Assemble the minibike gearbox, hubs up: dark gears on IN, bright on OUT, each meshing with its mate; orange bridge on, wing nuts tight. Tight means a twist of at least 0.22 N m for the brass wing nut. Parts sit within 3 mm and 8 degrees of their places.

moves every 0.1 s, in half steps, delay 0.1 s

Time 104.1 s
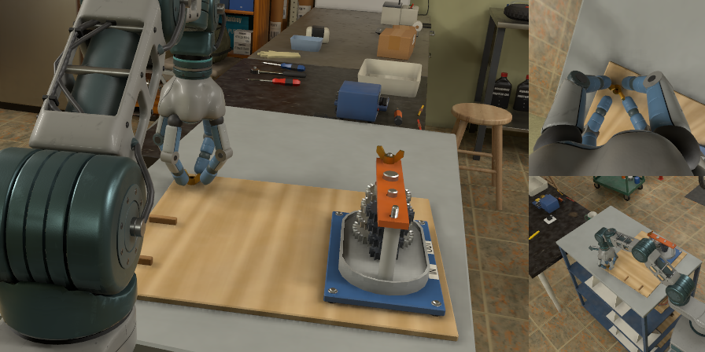C523 R475599491500600500588500452035t500473658i524500657m500528658r475500657e467522420

hold
Ri494500497m500488495
hold
Rr501500500
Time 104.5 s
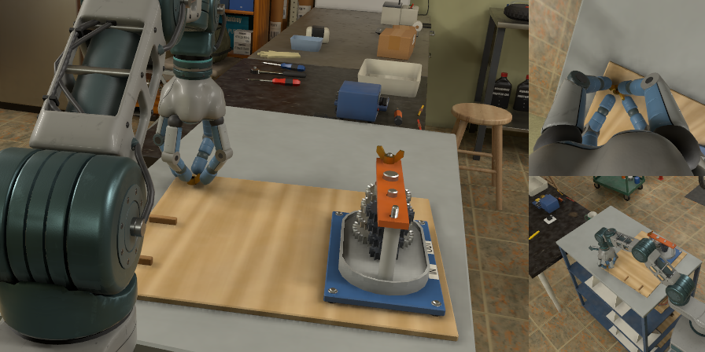C523 R475600491500600500588500452033t500475657i515500653m500527657r484500653e467522420

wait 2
R500484500500496500500
R500464500500492500500
R504436495500486500500
R507416490500482500500
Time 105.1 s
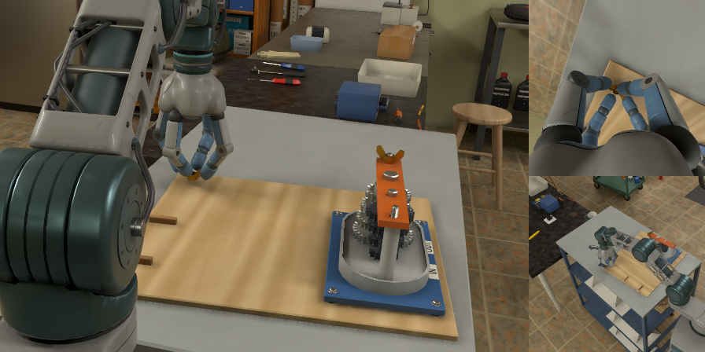C523 R475596491500600500589500454033t500475657i514500652m500527657r485500653e467521419

R519406478500478500500
R529408465499476498500
R544418449499474498500
R551432436498474501500
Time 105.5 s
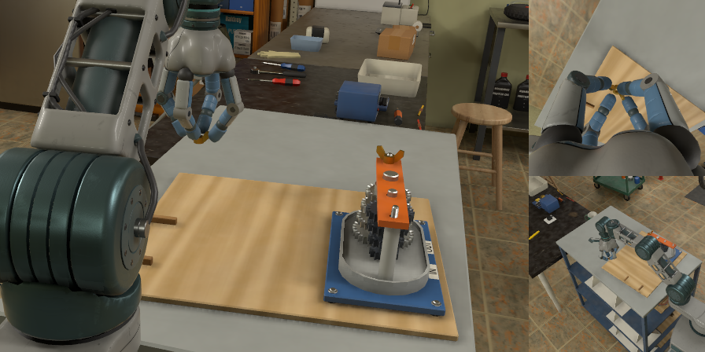C523 R478578486500600501595500468033t500475657i514500652m500527657r485500653e468516414

R563450424498474501500
R568468418498472501500
R567482416498470501500
R570492417497472500500
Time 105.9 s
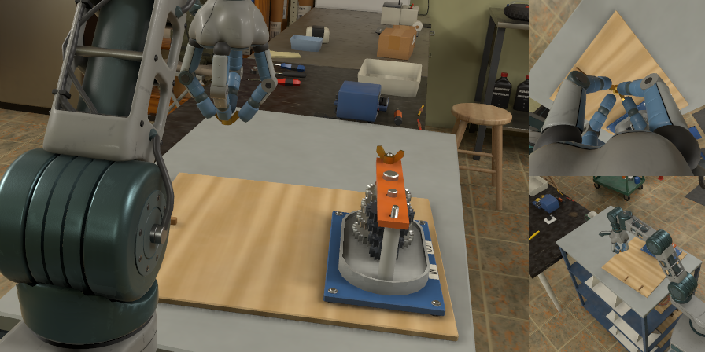C523 R491567471500600501599500487033t500475657i514500652m500527657r485500653e475505401

R571496415497472500500
R571498415500472500500
R570500414500472500500
R571500415497472500500
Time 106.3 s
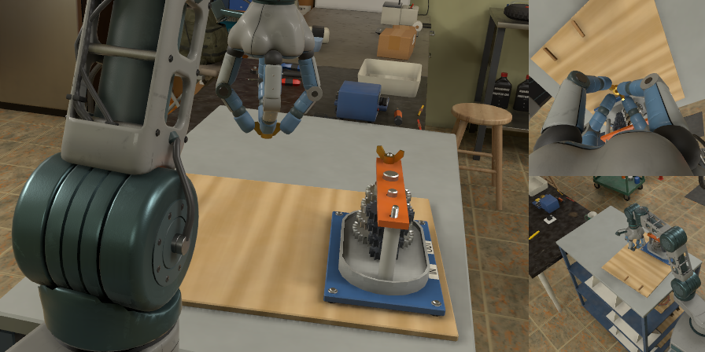C523 R505566454500600501600500509033t500475657i514500652m500527657r485500653e480498386

R570500417497472500500
R570500417498474501500
R571498415500474500500
R571500415500476500500
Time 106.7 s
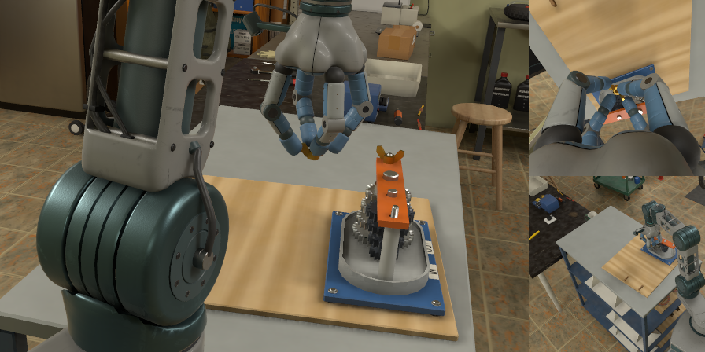C523 R520566436500600500596500529033t500475657i514500652m500527657r485500653e485495373

R570502417497476500500
R566502419497478500500
R554506436500486500500
R538508454500494500500
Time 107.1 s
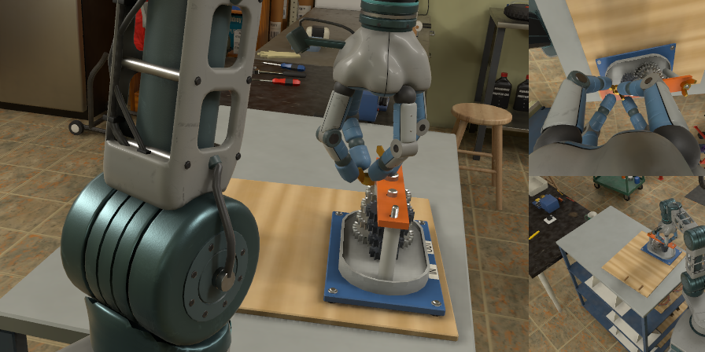C523 R535566418500600500589500545033t500475657i514500652m500527657r485500653e489494362

R519506478m500487494
R505502494
hold
R500500500
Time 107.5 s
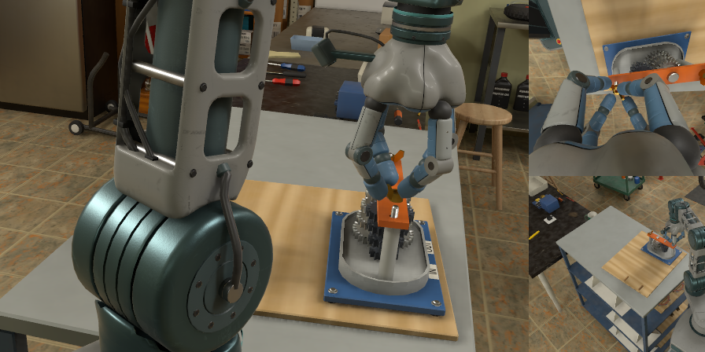C523 R540567412500600500588500548033t500475657i514500652m500527657r485500653e491494360

hold
R500502500
R500504500
R500506500
R500508500
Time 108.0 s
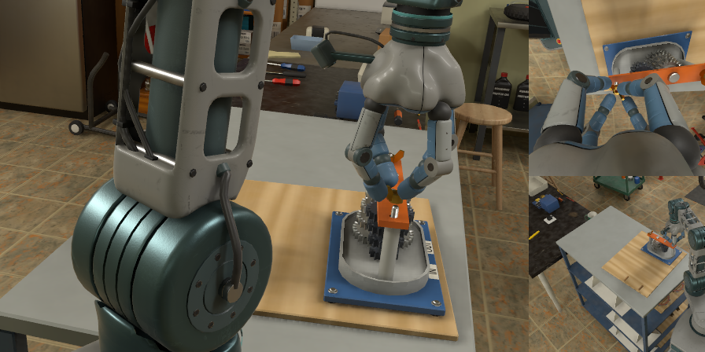C523 R540568412500600500588500547033t500475657i514500652m500527657r485500653e491494360

R500510500
R500512500
R500512500
R500510500
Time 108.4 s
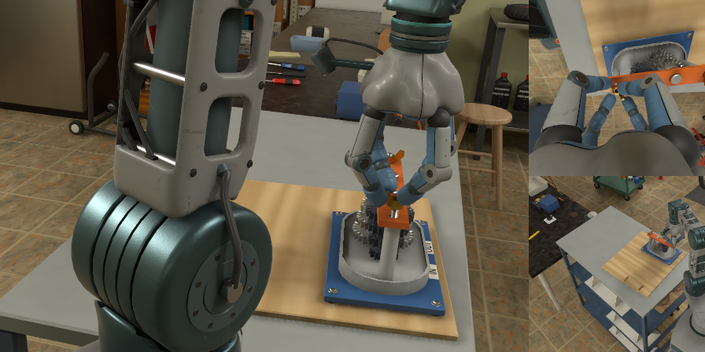C523 R540570412500600500588500547033t500475657i514500652m500527657r485500653e491494360

R500508500
hold
hold
R498502501500546500500e500502503
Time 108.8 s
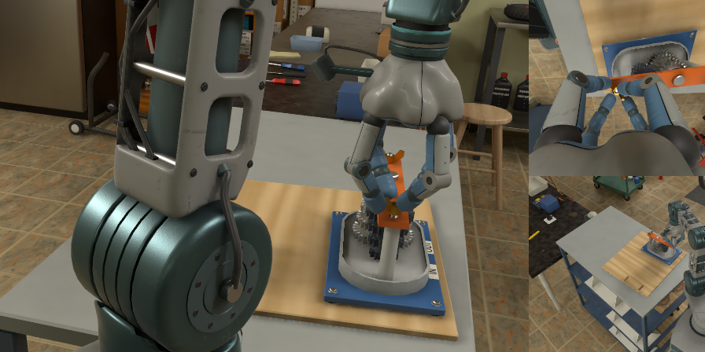C523 R540571412500600500588500547033t500475657i514500652m500526656r485500653e491494360

R498504501500592500500
R500504503500614500500
R500502503500616500500
R501502502500616500500
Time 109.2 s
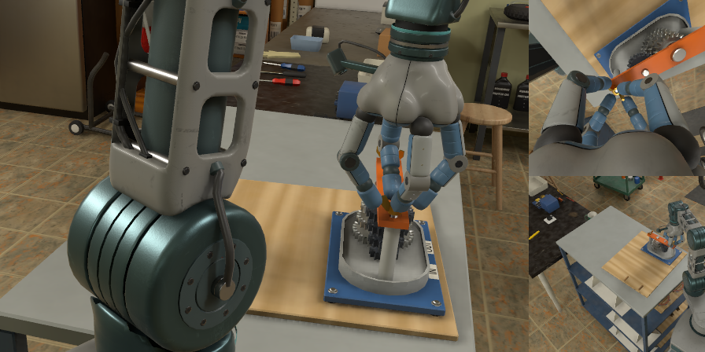C523 R540571412500600500600500497033t500475657i514500652m500527656r485500653e490494361

R501502502500610500500
R500498500500572500500
R498494501
hold
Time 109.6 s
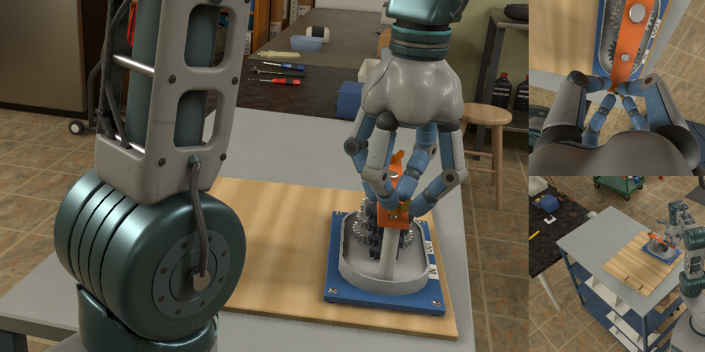C523 R540571412500600500574500433033t500475657i514500652m500527656r485500653e487495364

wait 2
Rt500503499m500493498
Rt500499500m500499500
R500496500t500498500i502500500m500502500r498500500
Rt500496500i505500501m500504500r495500501
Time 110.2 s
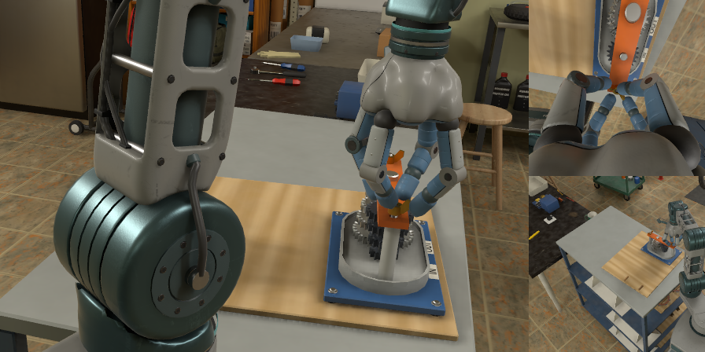C523 R540571412500600500573500431035t500474657i514500652m500528657r485500653e487495364

Rt500489500i515500502m500510499r485500502
Ri519500504m500512500r482500504
Rt500492500i517500503m500507500r484500503
Ri512500502r489500502
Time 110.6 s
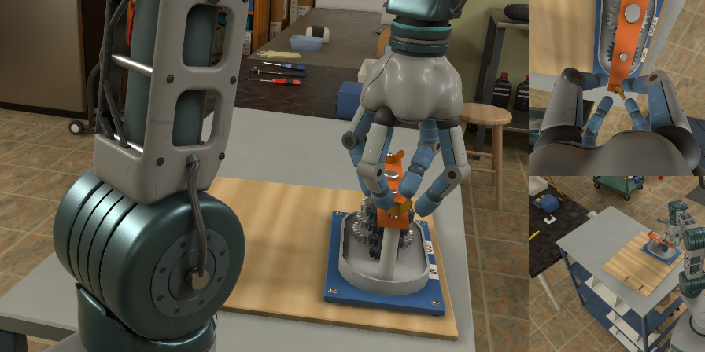C523 R540570412500600500573500431052t500465657i526500654m500536657r473500655e487495364

Ri507500501r494500501
Ri504500501
R500500503501494502500i502500501r498500501
R502500506505480506500
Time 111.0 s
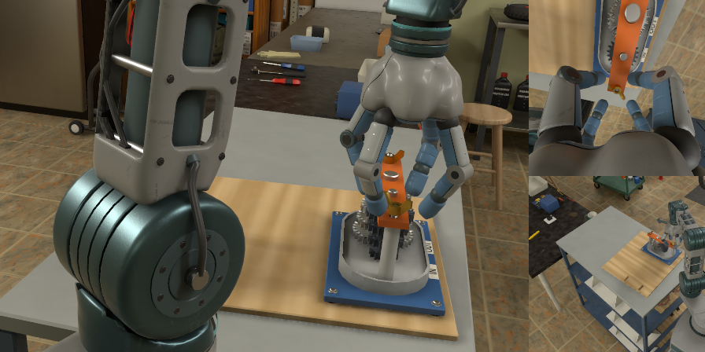C523 R540571412500600500573500431058t500462657i537500656m500539657r463500657e487495364

R497498515507470510500
R488498527510466513500
R480498513506466511500
R477500473502466506500
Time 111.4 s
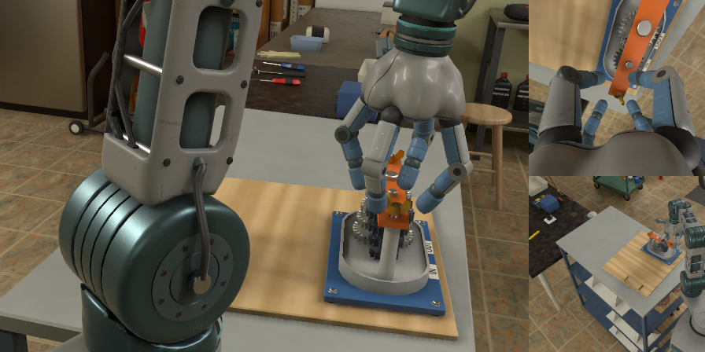C523 R539570416494600504584507446058t500462657i538500657m500539657r462500657e490495365

R465500454502466503500
R448500464501466502500e467492460
R444500495498466501500m500499500
R455500527498466501500m500497500
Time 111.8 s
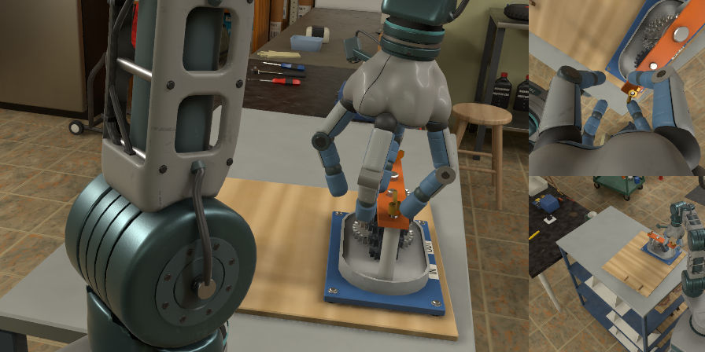C523 R531570410491599504594510469060t500462657i538500657m500541658r462500657e486494359

R483502543498466501500m500495499
R517502545500466500500m500493499
R543502527501466502500m500494499
R558502496501466502500
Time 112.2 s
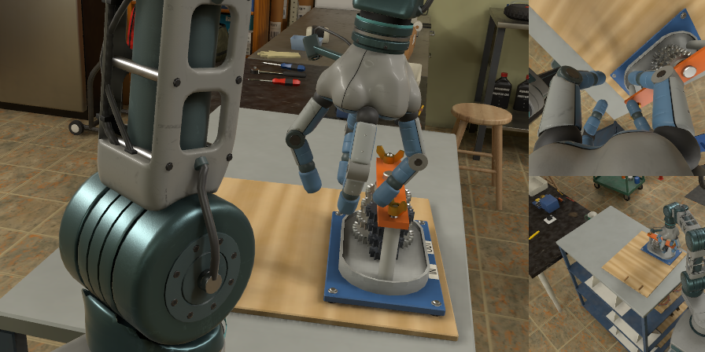C523 R527570416490600500599510492056t500462657i538500657m500537657r462500657e488494362

R550502464501466502500m500503501
R528500438502466499500m500506502
R496500435500466500500m500507502
R466500446500468500500m500506501
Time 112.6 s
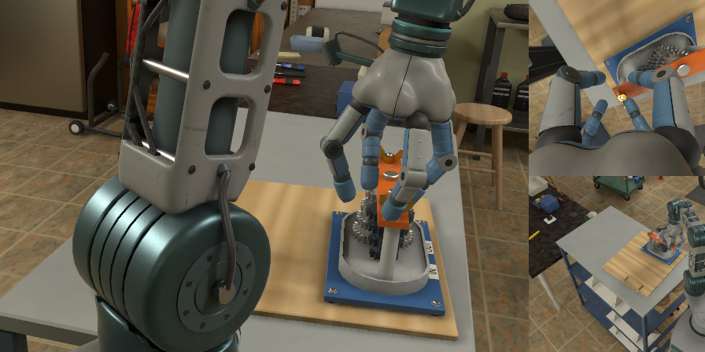C523 R536570411490599498598510518053t500462657i538500657m500534657r462500657e493495361

R452500476500468500500m500502500
R452500509497466500500
R471500535497466500500m500496499
R500502553500464500500m500494499
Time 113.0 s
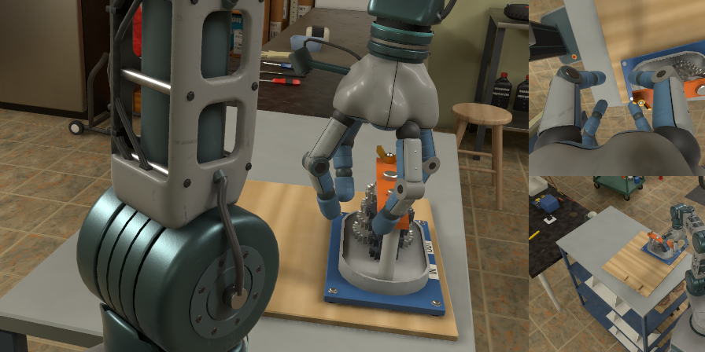C523 R528570404491599496591510540063t500462657i538500657m500544658r462500657e488494354

R531502544501464502500
R554502521501464502500
R562502485500466500500
R550502454500466500500m500505501
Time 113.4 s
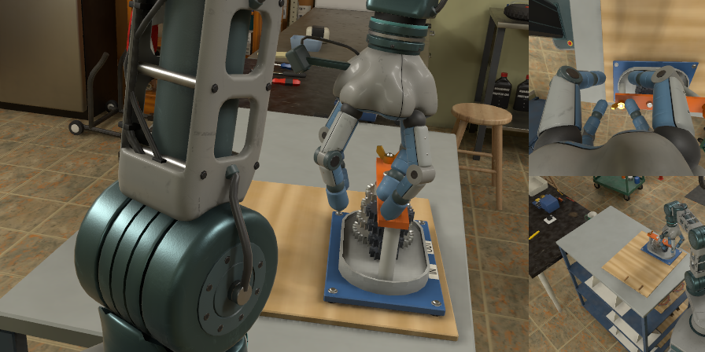C523 R532570411492599493578511562053t500462657i538500657m500534656r462500657e494495360

R522500440500466500500m500505501
R489500440500468500500m500503501
R464500462499468498500
R452500494499466498500m500497500
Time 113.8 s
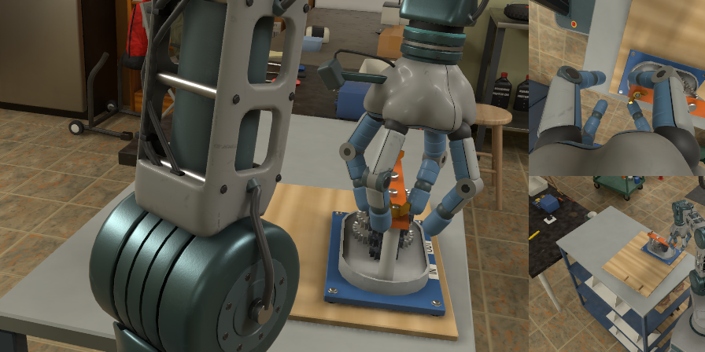C523 R538571401494599492560510579062t500462657i538500657m500543658r462500657e495494353

R463500524498466501500m500494499
R483500551498464501500m500494499
R513502556498464501500
R546502543500464500500
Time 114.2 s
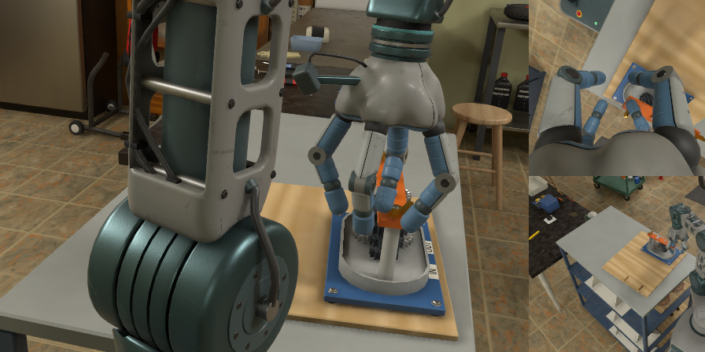C523 R532571403496599490540510591055t500462657i538500657m500535657r462500657e493494352

R565502513500466500500m500505501
R564502479500466500500m500506501
R543502454500466500500m500505501
R511500441502466499500m500502500
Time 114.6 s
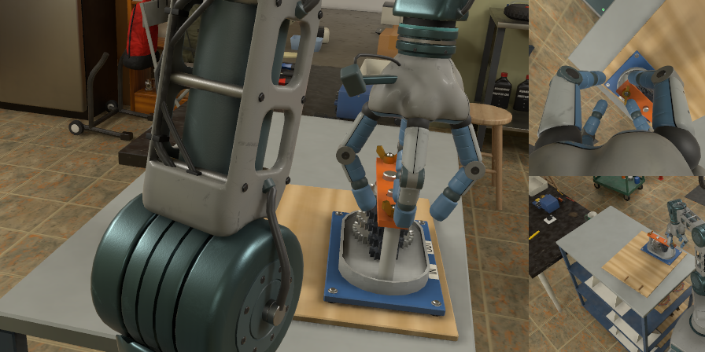C523 R542571406498599489515511598057t500462657i538500657m500538657r462500657e500496357

R480500455502466499500m500499500
R457500480499466498500m500496499
R454500512497466500500m500494499
R466500544498466501500m500495499
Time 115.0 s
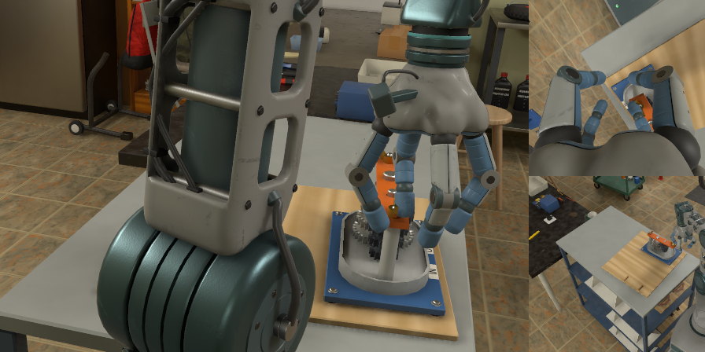C523 R541571397502600490492510599062t500462657i538500657m500543658r462500657e497494348

R494502558498464501500m500499500
R530504555498464501500m500503501
R534504544504466502500m500505502
R510504536511466504500m500506502
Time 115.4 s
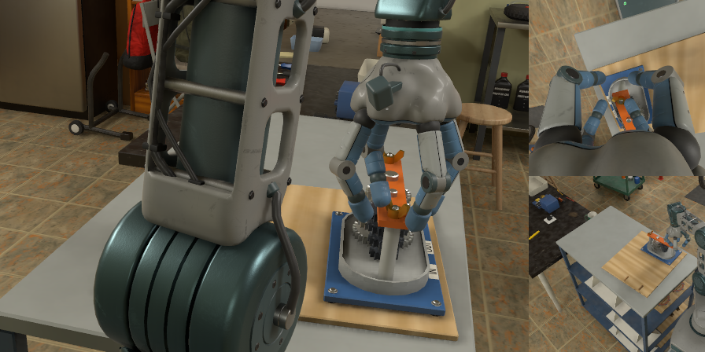C523 R540571407503599490467511594052t500462657i538500657m500533656r462500657e498495355

R488504524511474504500m500505501
Rm500502500
R495500504503496500500
Rm500499500
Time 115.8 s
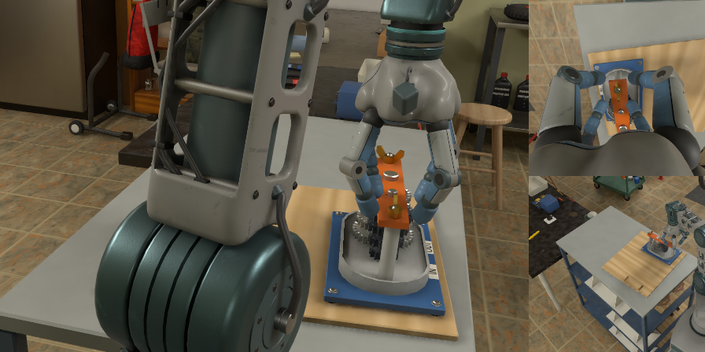C523 R540572412503600496451505587059t500462657i538500657m500539658r462500657e500495355

hold
Rt500505500i495500500m500494500r506500500
R500504500504494502500t500511500i489500500m500487500r512500500
R499506498506484505500t500511501i489500501m500487500r512500500e513502480
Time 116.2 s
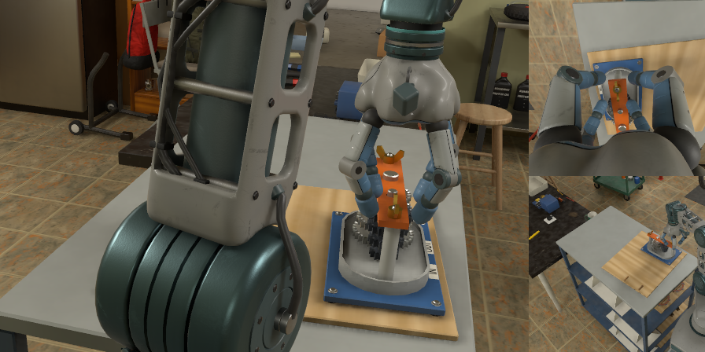C523 R540572412503600496450505586056t500463657i538500657m500538658r463500658e500495355

R500504497506480505500t500511500i489500500m500487500r512500500
R502500499502480503500t500510500i489500500m500494500r505500500
R501500502501480502500t500506500i494500500m500494500r505500500
R498500501500482500500t500504500i495500500r505500500
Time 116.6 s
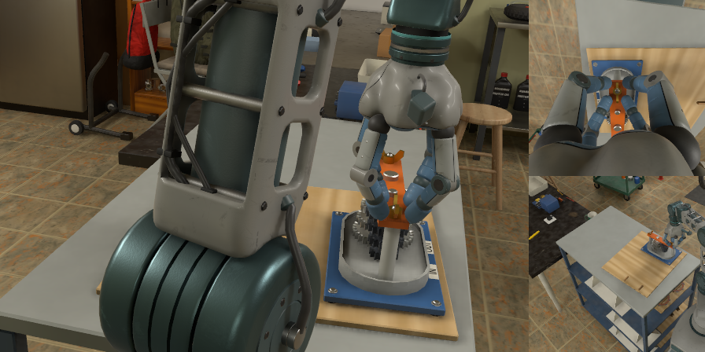C523 R540573412500600500440500580028t500477657i525500658m500524658r476500658e501496352

R500500500500488500500t500502499i496500498m500494498r506500498
Rt500501500i498500500m500498500r503500500
hold
hold
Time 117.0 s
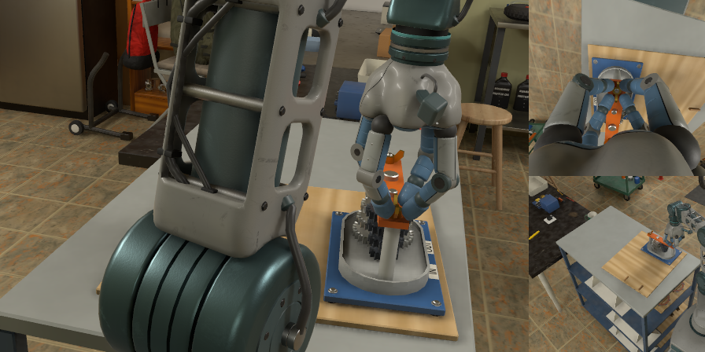C523 R540573412500600500432500574019t500481657i519500657m500519657r481500657e502496352

hold
hold
R500500500500546500500
R499500498500590500500
R500500500500608500500
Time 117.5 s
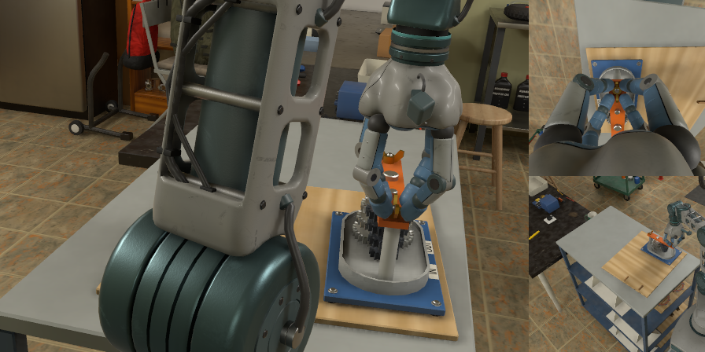C523 R540573412500600500450500586020t500480658i519500658m500519658r481500658e501496352

R500500500500604500500
R500500500500592500500
R500500500499576498500m500500499
R500500500499558498500
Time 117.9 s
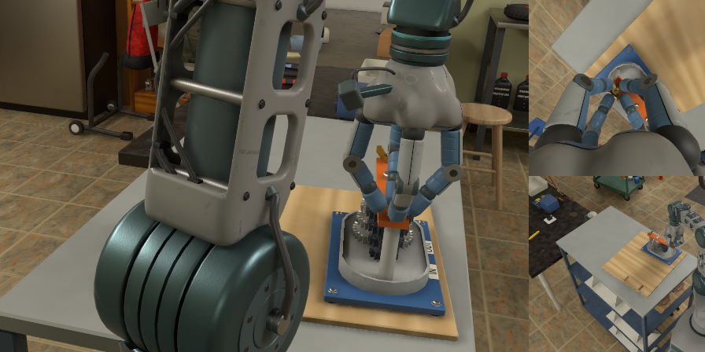C523 R540573412500600500518500598020t500480658i519500658m500520658r481500658e499495354

R500500500500546500500
R500500500500540500500
R500500500500538500500
R500500500500538500500m500499500
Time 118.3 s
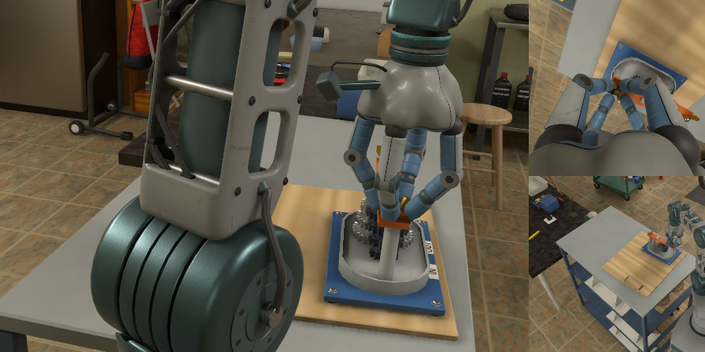C523 R540573412500600500550500587021t500480658i519500658m500520657r481500658e498495355

R500500500500536500500
R500500500500538500500
R500500500500538500500
R500500500500538500500t500501499
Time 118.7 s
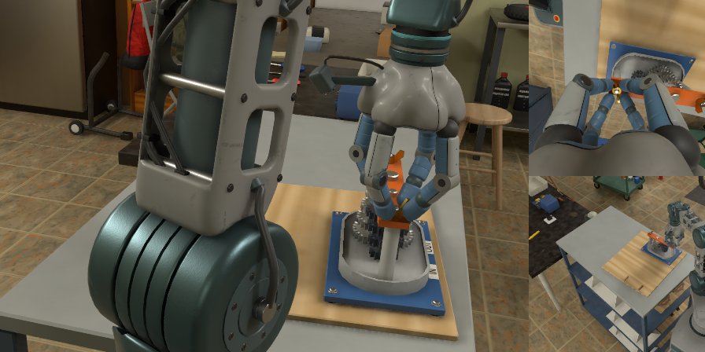C523 R540573412500600500571500570021t500480658i519500658m500520658r481500658e497495356

R500500500500538500500m500498499
R500500500500538500500e499500498
R500498500502538499500
R500498500500538500500
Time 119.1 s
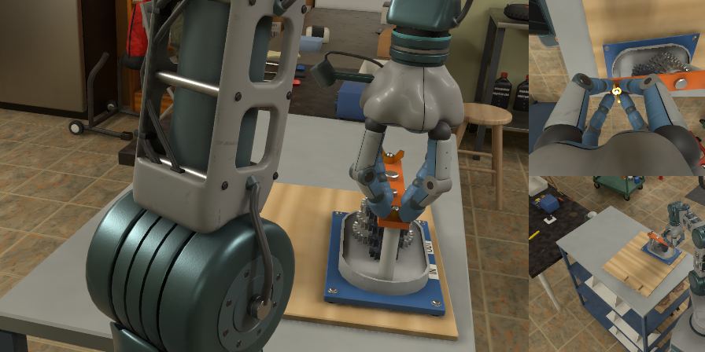C523 R540573412500600500588500548021t500480657i519500658m500520657r481500658e496495357

R498500501500538500500
R500500500500538500500t500501500
R500498500500538500500
R500498500500540500500
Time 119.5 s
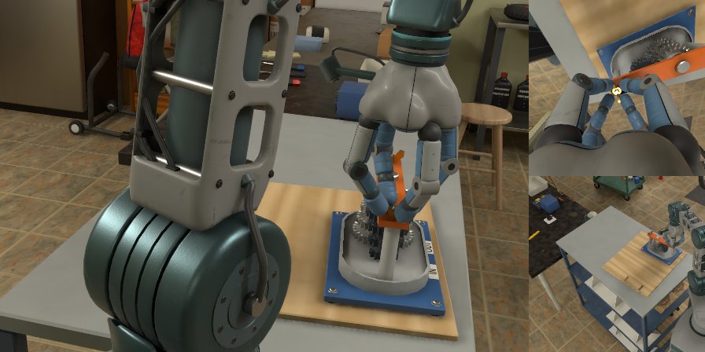C523 R540573412500600500598500522021t500480657i519500658m500520657r481500658e495495357

R500500500499540498500
R498500501499538498500
R498500501500538500500
R500500500500540500500t500502499m500497499
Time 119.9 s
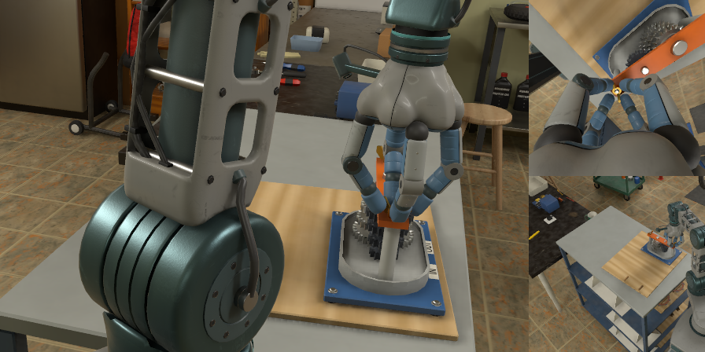C523 R540573412500600499600500494022t500480658i519500658m500521658r481500658e494495358

R500500500500538500500m500496499
R500500500500530500500
R500500500502520499500
R500500500500498500500
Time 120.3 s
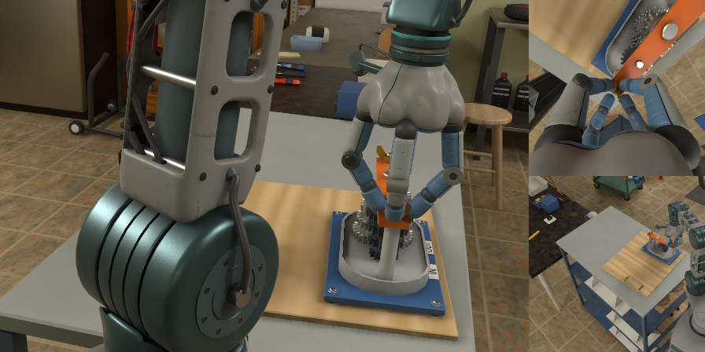C523 R540573412500600500596500472022t500480658i519500658m500521658r481500658e493495359

Rm500495499
Rt500503499m500495498
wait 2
Rt500498499i505500500m500500498r495500500
R500496500t500484499i517500500m500514498r483500500
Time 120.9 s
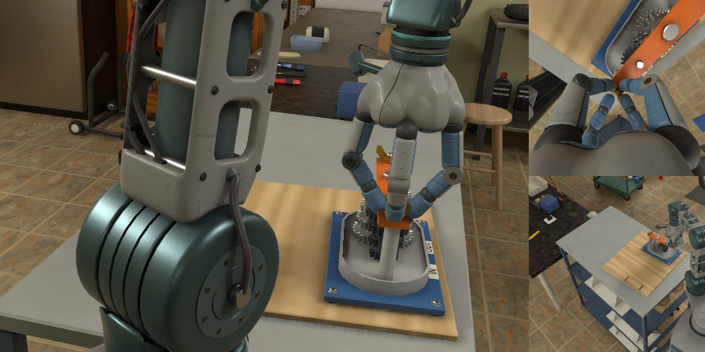C523 R540573412500600500597500474021t500480658i519500658m500520658r481500658e493495359

R500492500t500468499i528500500m500530498r472500500
R500482500t500467499i525500500m500535498r475500500
R500466500t500483500m500520500
R499448498t500497501m500507501
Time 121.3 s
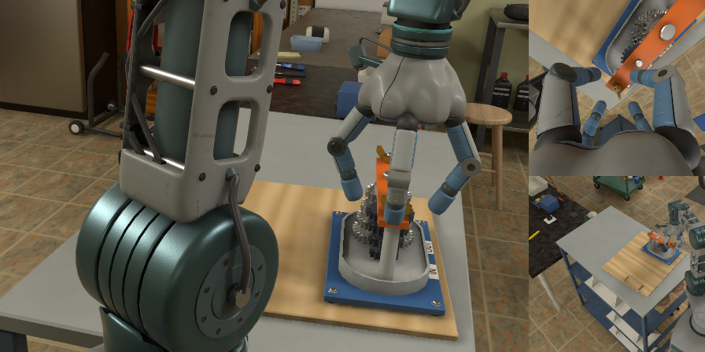C523 R540570412500600500597500474081t500449657i545500658m500548656r455500658e493495359

R495426486t500503501m500499502
R493414470m500498501
R486426443
R479448420t500501500
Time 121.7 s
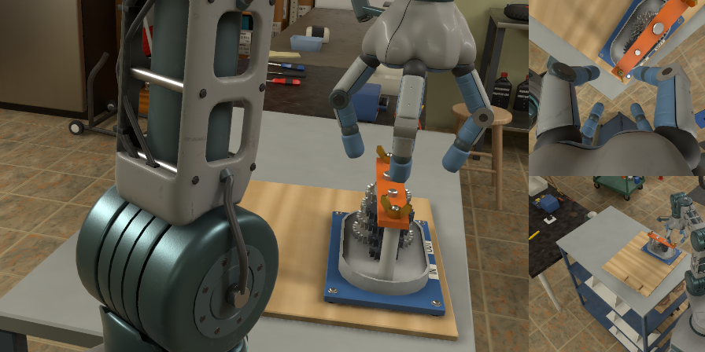C523 R539555408500600500597500474082t500450658i549500658m500550658r451500658e490494356

R477470414
R478486421
R485498444
R492500466
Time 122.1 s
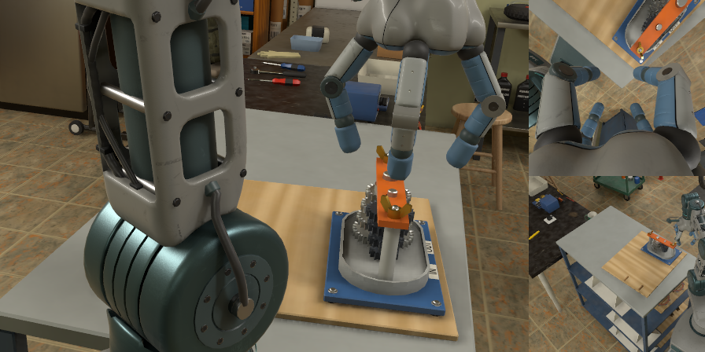C523 R534549391500600500597500474081t500450658i549500658m500550658r451500658e482494344

R495500484
R497500492
R499500496
hold
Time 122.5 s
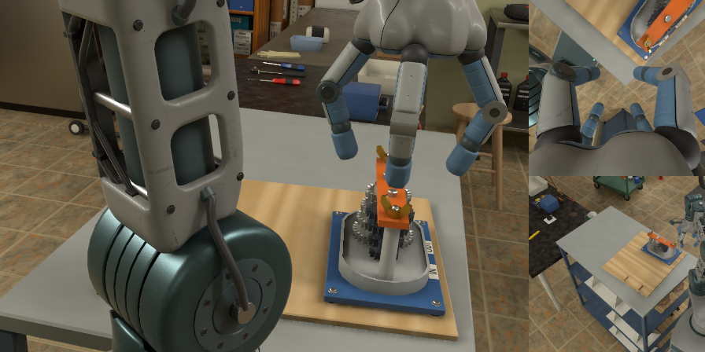C523 R533549388500600500597500474081t500450658i549500658m500550658r451500658e479495341

hold
hold
hold
hold
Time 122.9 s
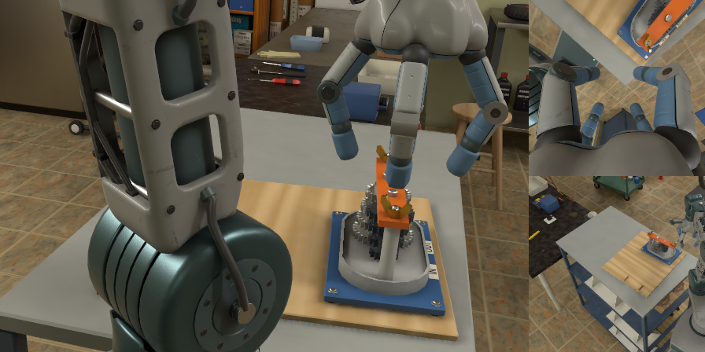C523 R533549388500600500597500474081t500450658i549500658m500550658r451500658e480495341

hold
hold
hold
hold
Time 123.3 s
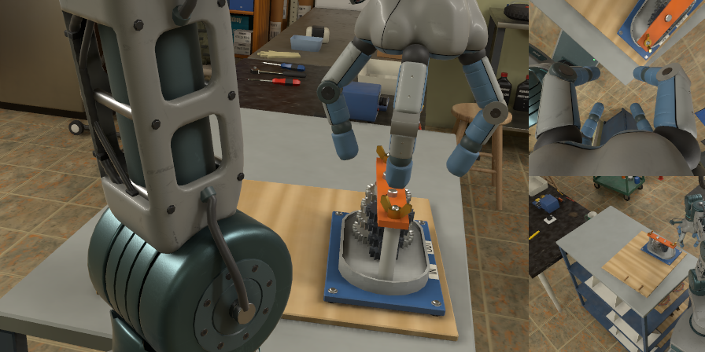C523 R533549388500600500597500474081t500450658i549500658m500550658r451500658e480495341

done
